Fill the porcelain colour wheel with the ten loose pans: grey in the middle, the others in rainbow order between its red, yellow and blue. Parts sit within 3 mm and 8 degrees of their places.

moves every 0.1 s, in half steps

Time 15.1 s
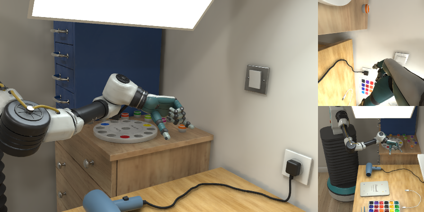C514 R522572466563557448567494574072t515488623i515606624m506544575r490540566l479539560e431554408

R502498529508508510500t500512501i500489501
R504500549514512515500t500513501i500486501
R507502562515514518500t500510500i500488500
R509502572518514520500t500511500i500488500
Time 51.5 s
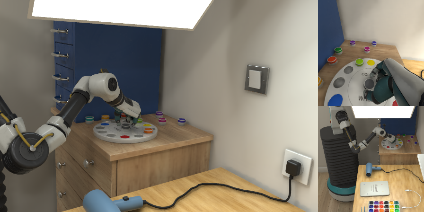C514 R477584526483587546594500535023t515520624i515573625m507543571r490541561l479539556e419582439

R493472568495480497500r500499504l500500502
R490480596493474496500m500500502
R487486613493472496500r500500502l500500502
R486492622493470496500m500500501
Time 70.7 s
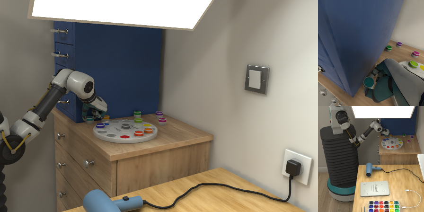C514 R438588550466587534571500570015t515526624i515567625m507544571r490540564l479540557e387593476

R510452499m500500497r500500497l500500498
R539446493i502486496m500500497r500500497l500500498
R569454485
R595476477m500500497r500501497l500501498
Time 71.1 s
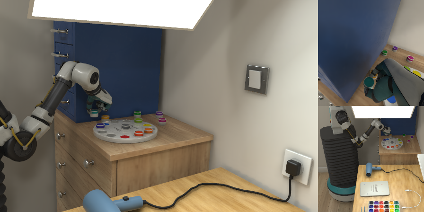C514 R445580549466588534571500570014t515526624i515567625m507544568r490540560l479540554e399590474

R605496476
R588514480m500500497r500501497l500501498
R561520487
R529514494m500501498r500501498l500501498
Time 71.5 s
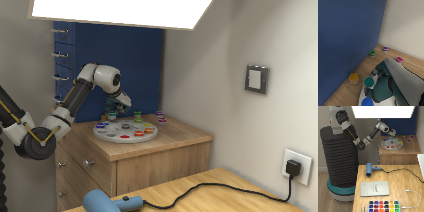C514 R463582545465587534571501571014t515526624i515567625m507544565r490541557l478541552e416584463

R508504498
hold
hold
hold
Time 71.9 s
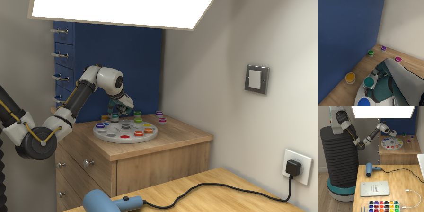C514 R464583545466587534571500570015t515526624i515567625m507545563r490542556l478542551e417584462

R498500499
R498504499
R498508499
R498508499
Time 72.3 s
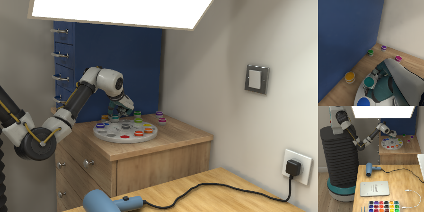C514 R464584545466587534571500570015t515526624i515567625m507545563r490542556l478542551e417584461

R498508499
R496510500
R496506500
R496502500
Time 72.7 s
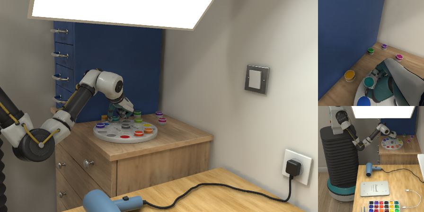C514 R464586545466587534571500570015t515526624i515567625m507545563r490542556l478542551e415585461

hold
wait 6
Rt501510498i502490498m500500499r500501500
Rt500503499i500497499m500500499
Rt500499500i500501500m500500501r500499500
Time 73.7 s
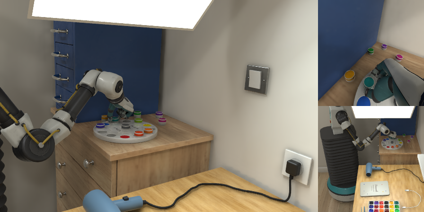C514 R464586545466587534571500570016t515525624i515568625m507545563r490543556l478542551e415585461

Rt500497500i500502500m500500501r500499500
Rt500498500i500502500
hold
Rt500497500i500504500m500500501r500500501l500500501
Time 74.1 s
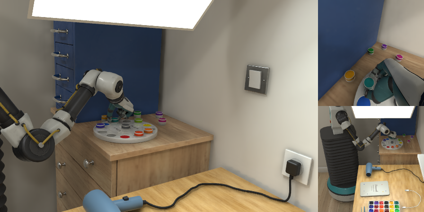C514 R464586545466587534571500570020t515523624i515571625m507545564r490542556l478542551e415585461

R498494499m500499505r500499502l500498504
R498490499m500499507r500499506l500499503
R499480502m500499507l501498505
R501470510498498499500m499500505l500500503
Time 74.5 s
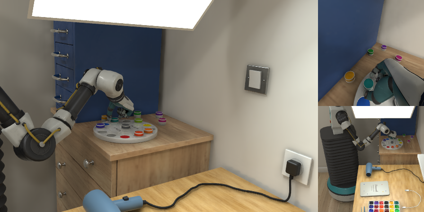C514 R464584545466587534571500570023t515521624i515574625m507543572r491540562l478540556e416585461

R512468530498496496500r500500502l500500503
R527472553496496495500m500500502r500500502l500500502
R542480575496496495500
R550484589494496494500m500500501r500500502
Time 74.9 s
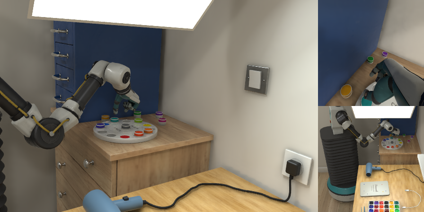C514 R471580556467589531569500573023t515520624i515574626m506543574r491540564l478540558e418580475

R553492596495494492500r500500502l501500501
R549496594493494491500
R547502586495494492500
R542504575495496492500l500499501
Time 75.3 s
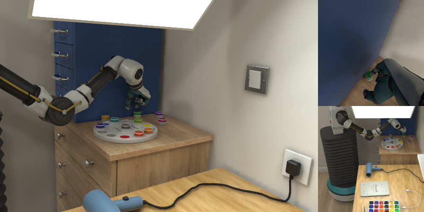C514 R481581574469591526565501576023t515520624i515574626m506543574r491540566l479540559e421567494

R531510558495498492500
R520512542497498494500
R509508519
hold
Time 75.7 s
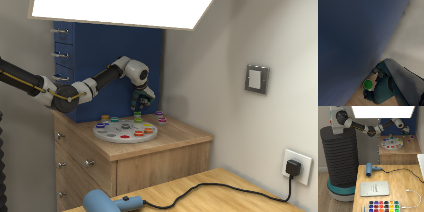C514 R485583581471593524564501577023t515520624i515574626m506543574r491540566l479539560e423558502

R498498499
hold
hold
R497504501
R498514499t500501500i500498500
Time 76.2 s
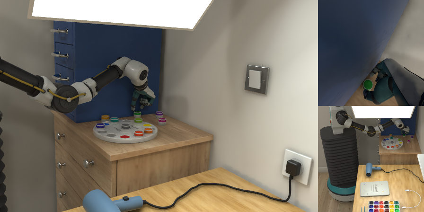C514 R485583581471593524564500577023t515520624i515574626m506543574r491540566l479539560e423558502

R498522499t500503500i500496500
R498522499t501508499i501491499m500500498r499500498l500501498
R498514499t500503500i500496499m500501500r499500500l500500499
R497506498t500498500i499501500m500500501r500500501l501500500
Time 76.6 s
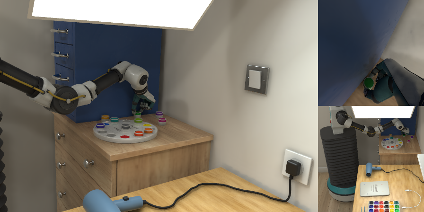C514 R485588581471593524564500577017t515524624i516569625m506543573r490540565l478539559e423559501

R497500498i499503501l500500501
Rt500499500i500501500
Rt500504500i500495500
Ri500494500
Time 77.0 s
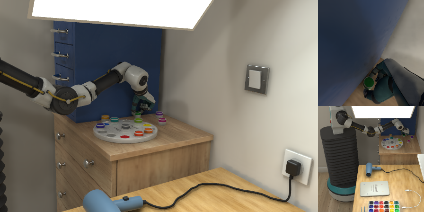C514 R485588581471593524564500576018t515523624i515570625m506543574r490540566l478539560e422559501

Rt500504500i500495500
Rt500502500
Rt501508498i501492497m500500498r500500498l501500498
Rt501513497i502486496m500500497r500500497
